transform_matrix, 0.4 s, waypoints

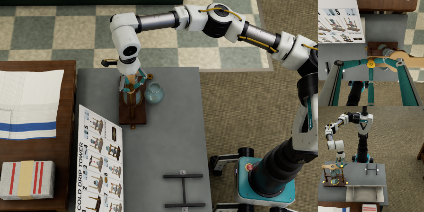R 710 -117 313, 0 0 -100, -36 -93 0, 22, tips 0 -17 198, 15 9 199, -15 9 199. Camera 561 590 1614, 2 -44 -90, -99 -10 3
matrix: 0.934 -0.358 -0.002 0.710 -0.358 -0.934 -0.001 -0.117 -0.002 0.002 -1.000 0.313; gripper: 0.022; thumb: 0.000 -0.017 0.198; index: 0.015 0.009 0.199; middle: -0.015 0.009 0.199

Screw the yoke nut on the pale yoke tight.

matrix: 0.513 -0.859 -0.003 0.710 -0.859 -0.513 0.002 -0.117 -0.003 0.002 -1.000 0.314; gripper: 0.007; thumb: 0.000 0.001 0.192; index: -0.011 -0.006 0.187; middle: 0.010 -0.005 0.187
